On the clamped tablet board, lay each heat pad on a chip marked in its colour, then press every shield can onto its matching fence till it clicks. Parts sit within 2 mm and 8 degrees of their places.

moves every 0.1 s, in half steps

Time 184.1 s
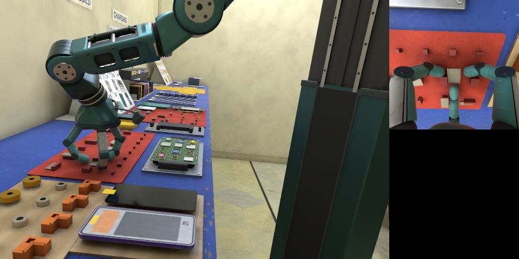C515 R448566395500600500449500414041t500471636i525515637m475515636e498479386

R502504501
R504502501
R506500499
hold
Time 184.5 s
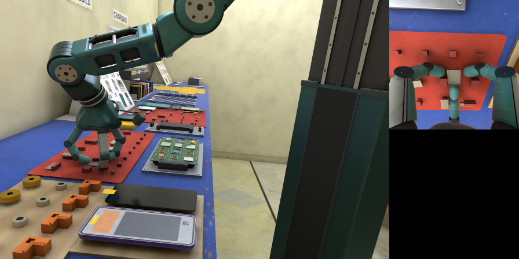C515 R448566395500600500449500414041t500471636i525515637m475515636e499479386

hold
hold
Rt500505500i495497499m504498500
hold
hold
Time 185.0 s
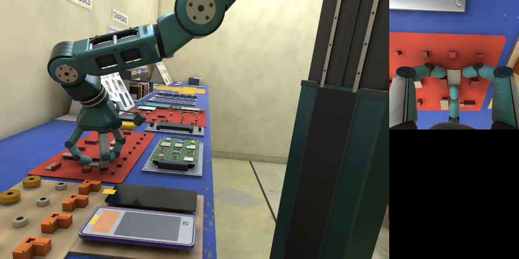C515 R449566395500600500449500414035t500475636i522513636m477513636e499480386

Rt500503500i496498500m504498500
Ri496498500m504498500
Rt500503500i496498500m504498500
Rt500500499i498499499m501499499
hold
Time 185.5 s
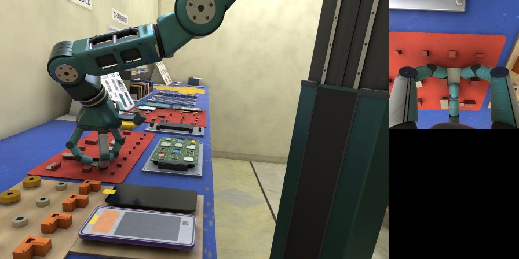C515 R448566395500600500449500414029t500476637i520511637m480511637e499480386

hold
hold
R500492500
R500486500
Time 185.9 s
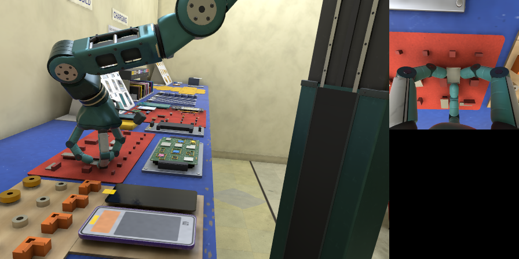C515 R448565395500600500449500414029t500476636i519511637m480511636e499480386

R503480500
R504478498
R508484496499488502500
R510490492499474504500
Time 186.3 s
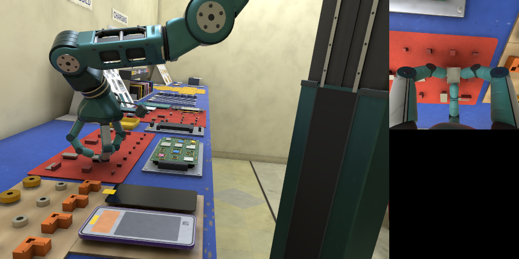C515 R450561394499600500455499411029t500476636i519511637m480511636e504483386

R516492487501454508500
R520488482504438512500i499499499m499500501
R524492483505430513500
R524496483508428513500t500502500i498498499m501499500
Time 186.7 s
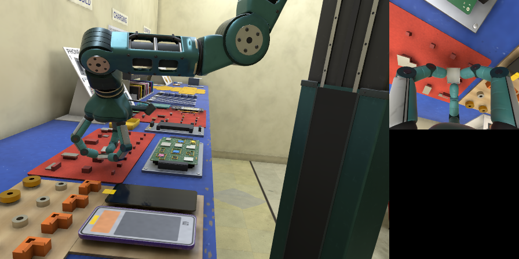C515 R454559390491600500501500400030t500475636i519511636m480512636e521491386

R523500482510428514500
R523502482510428514500
R523504482512428514500
R523506482514430512500
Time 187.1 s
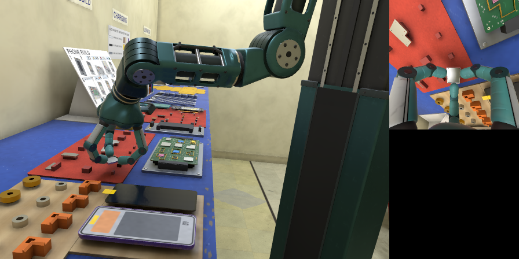C515 R458560386481598501552511416029t500476637i519511637m480511636e539495389

R523508482515432513500
R521510483514438512500
R515510489510456510500
R509506494505474506500
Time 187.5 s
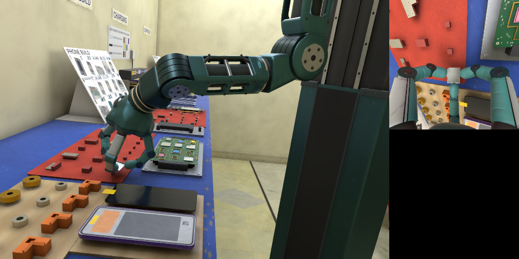C515 R462561383473596501580523444029t500476637i519511637m480511636e552496393

R503502495502488504500
hold
hold
hold
R500510500
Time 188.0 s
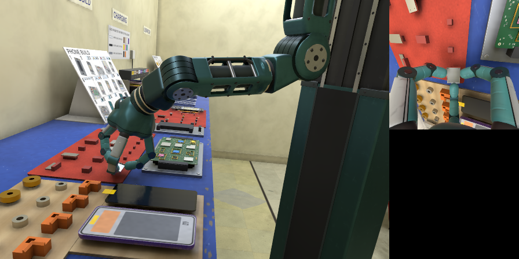C515 R462561383472596501581524447029t500476637i519511637m480511636e554496394

R498516499
R496514499
R498510499i499499499m500499500
R500504500t500501500i500499500
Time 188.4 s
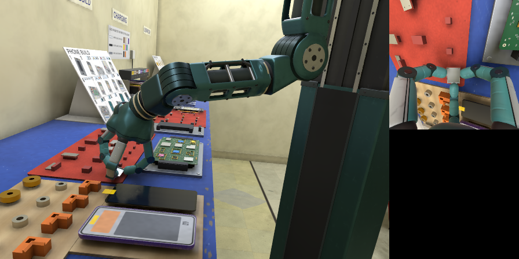C515 R462564383472596501581524447029t500476637i519511637m480511636e553496393

Rt500499500i501500500m499500500
Rt500498500i501501500m499501500
Rt500497500i502501500m498501500
Ri503502500m497501500
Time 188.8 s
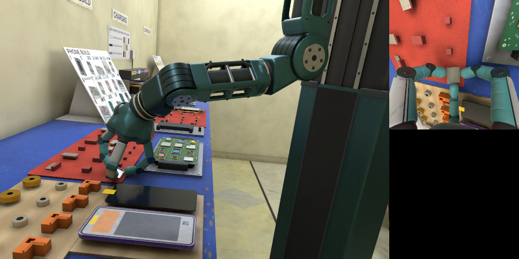C515 R462564383472596501581524447032t500474637i520512637m479512636e553496393

Rt500500499
hold
hold
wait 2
R502496501
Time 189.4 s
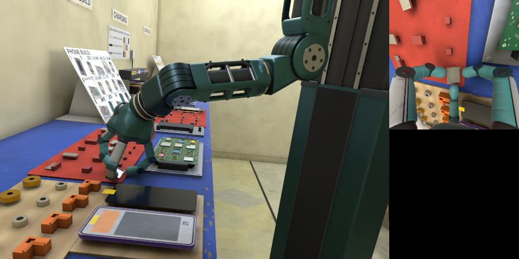C515 R462564383472596501581524447035t500474636i522513637m477513636e553496393

R503490500
R504488501
R504486501
R503492500
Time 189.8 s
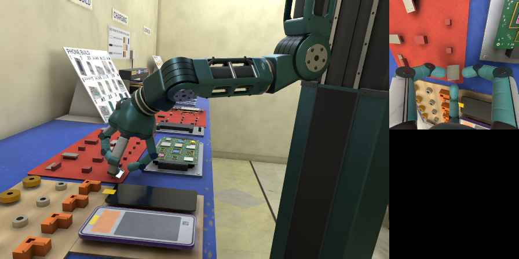C515 R463562383472596501581524447035t500474636i522513637m477513636e554496394

hold
hold
hold
R496498502497510493500t500495500i505503500m496503500
R493498503494520488500m495503500
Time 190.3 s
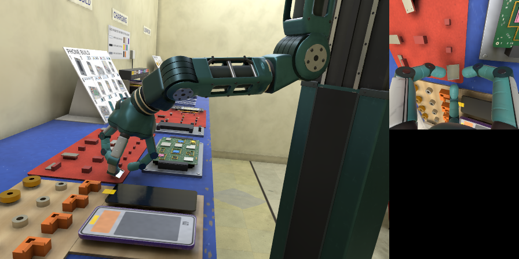C515 R463562383474597501580522444037t500473636i523513637m477513636e553496393

R488502504491534481500
R485502507491546474500t500498500
R483500507492548473500
R484500506496544475500
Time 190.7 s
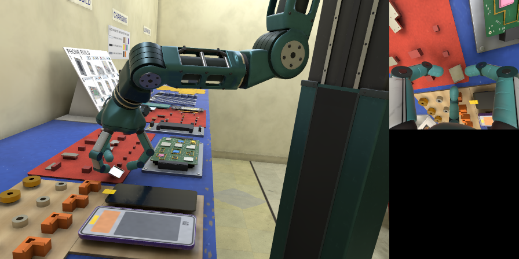C515 R460562384490600500561506421046t500469636i527516637m473516636e539495389

R489500505498532482500
R496500502501520488500
hold
R500498500
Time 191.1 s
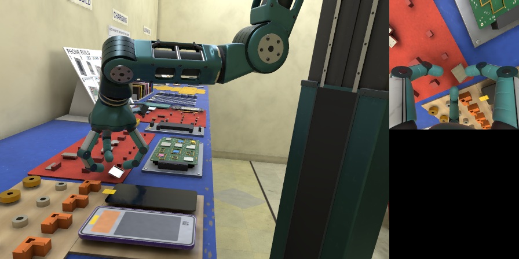C515 R459562385500600500547500412047t500468636i527516637m472516636e530494387

hold
hold
R500512497
R500524493
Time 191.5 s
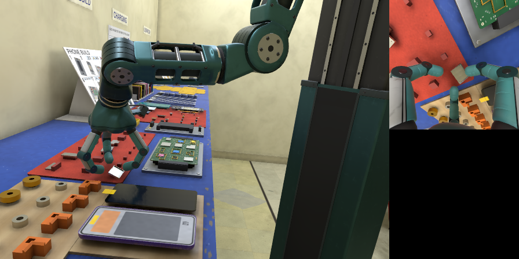C515 R459564384500600500547500412047t500468636i527516637m472516636e530494387

R499520494
R498512499
R497506500
R496502499
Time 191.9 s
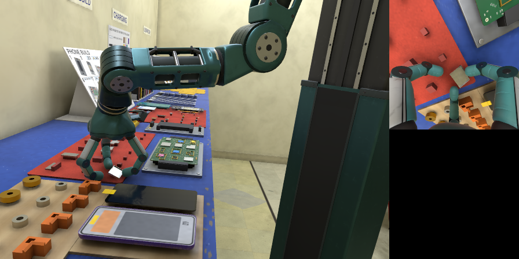C515 R459566384500600500547500412047t500468636i528516637m473516636e529493386

R493502500
R490502500
R490500500
R490500500
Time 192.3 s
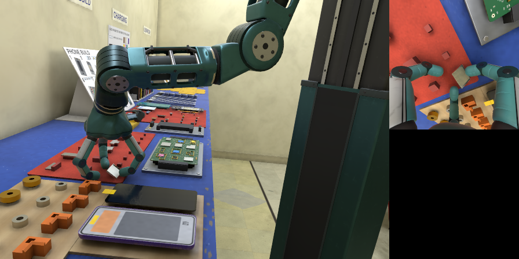C515 R457566384500600500547500412047t500468636i528516636m473516636e527493386

R490502500
R490500500
R493500500
R494502501
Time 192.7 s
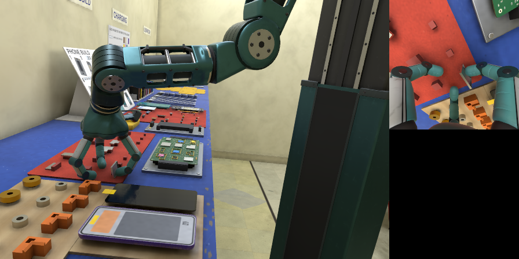C515 R455566384500600500547500412047t500468636i528516636m473516636e525492385

hold
R497500500
hold
hold
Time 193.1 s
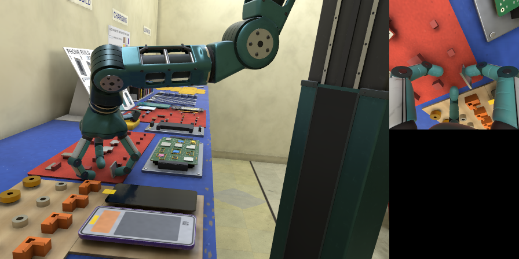C515 R455566384500600500547500412047t500468636i528516637m473516636e525492385

R503500500
R506500499
R510498500
R510496500
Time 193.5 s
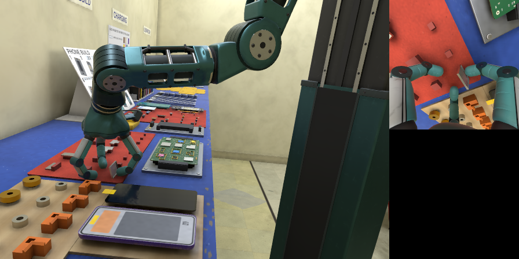C515 R456566384500600500547500412047t500468636i528516637m473516636e526492386

R506496499
hold
R500500500
hold
R502500501
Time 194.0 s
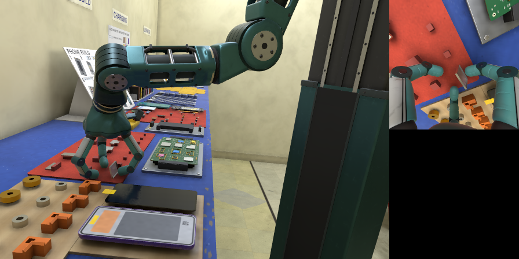C515 R457566384500600500547500412047t500468636i528516637m473516636e527493386

R504494508
R509486516
R513486524
R514492525
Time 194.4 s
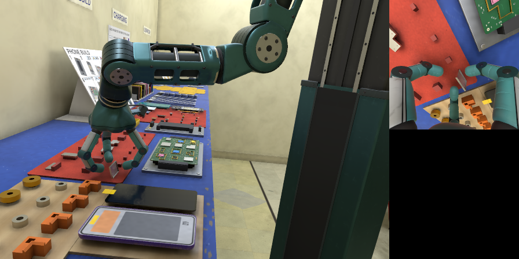C515 R459563388500600500547500412047t500468636i528516637m473516636e530494387

R512496521
R510500514
R510500507
R513500502
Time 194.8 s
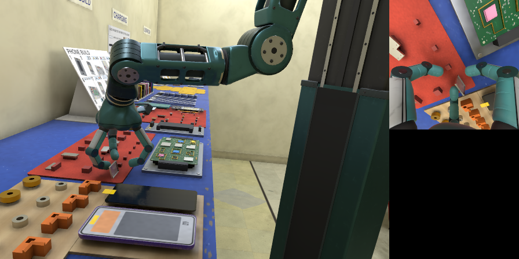C515 R461563390500600500547500412047t500468636i528516637m473516636e533494388

R513500499
R513498499
R513500499
R513500499
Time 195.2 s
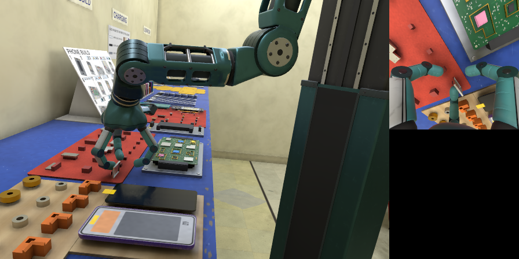C515 R464563390500600500547500412047t500468636i528516637m473516636e536495389

R510500500
R507498500
R503494500
R501492498
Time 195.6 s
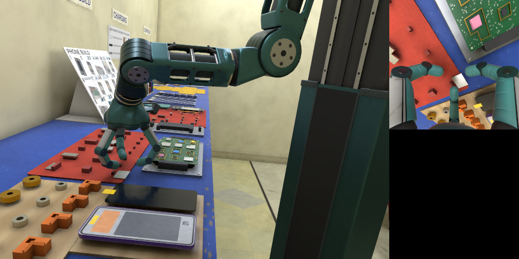C515 R465562390500600500547501412047t500468636i528516637m473516636e537495389

hold
R502498501
hold
R500500500
R498500499500502500500t500502500i497498500m502499500
R499496494500510500500t500504500i496498500m504498500
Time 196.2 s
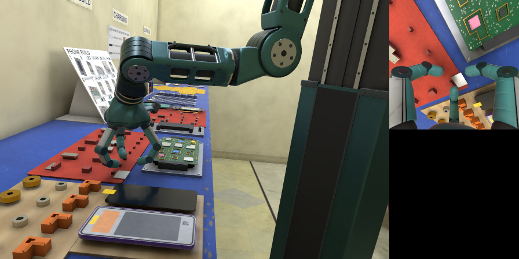C515 R465561390500600500547500412046t500469636i527516637m473516636e537495389

R500494490500522500500
R499494484500536500500t500502500i499499499m501499500
R499494480498546499500t500502500i498499499m501499500
R499500477498550499500t500500499
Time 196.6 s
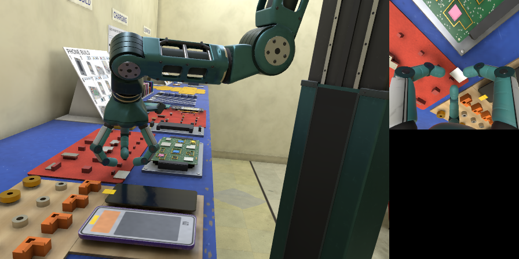C515 R465560387500600500528500404039t500472636i524514636m476514636e533494387

R501506478500548500500m502499500
R500504483500534500500t500500501i500500501m501500500
R499502492501520498500t500500501
R500502497
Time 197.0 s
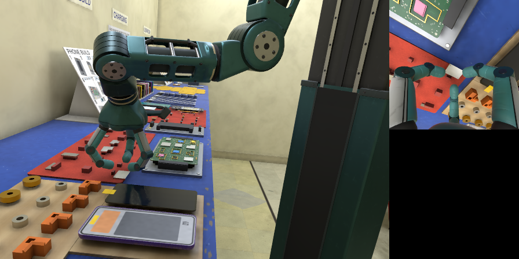C515 R465561383500600500497500400037t500473636i523513636m477513636e527493385

hold
hold
R500512500
R498524499
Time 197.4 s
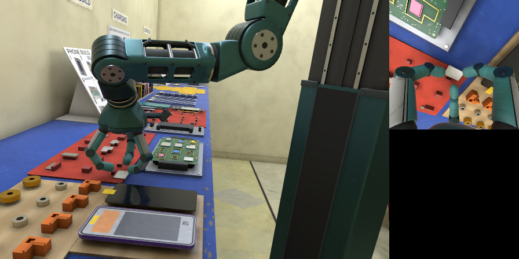C515 R465563383500600501496501400037t500473637i523513637m477513636e526493385

R498522499499502502500
R500514500
R502508501500500500500
R501504498
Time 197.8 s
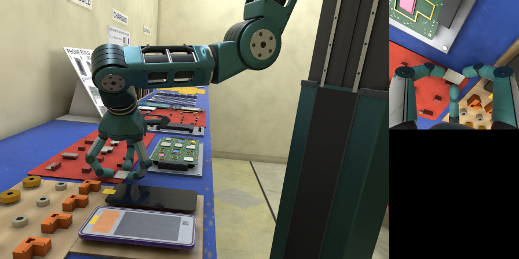C515 R465566383500600500496500400037t500473637i523513637m477513636e526492385

hold
R499500494
Rt500503500i497498500m502499500
Rt500505500i495497500m504498500
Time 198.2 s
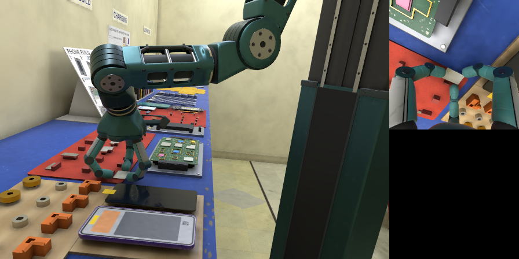C515 R465566382500600500496500400035t500474636i522513637m478513636e525492384

Rt500505500
Rt500504500i495497500m504498500
Rt500498500i499499499m501500500
Rt500499499i497499498m502499499
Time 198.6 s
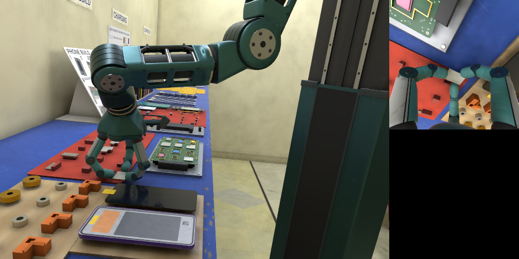C515 R465566382500600500496500400030t500477637i519511637m480512637e525492384

hold
hold
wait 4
Rt500501500i497498498m503498498
Rt500502499i495497497m504497497
